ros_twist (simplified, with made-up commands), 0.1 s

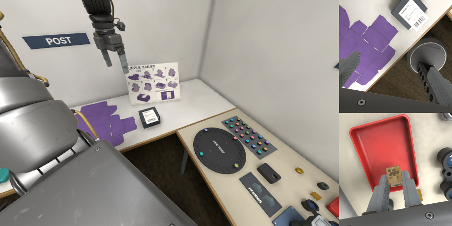R 567 -475 919, 0 0 -100, -86 52 0, 21. L 372 529 1269, 0 0 -100, 0 -100 0, 110. Base. Head 37 44. Camera 116 49 1465, 58 44 -69, 60 -80 0

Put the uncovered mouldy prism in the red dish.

right_twist: {linear: {x: 0.008, y: 0.003, z: -0.096}, angular: {x: 0.03, y: 0.03, z: 0.00}}
right_gripper: {position: 0.000}
left_twist: {linear: {x: 0.000, y: 0.000, z: 0.000}, angular: {x: 0.00, y: 0.00, z: 0.00}}
left_gripper: {position: 0.110}
cmd_vel: {linear: {x: 0.000, y: 0.000}, angular: {z: 0.00}}
head: {pan: 0.00, tilt: 0.00}
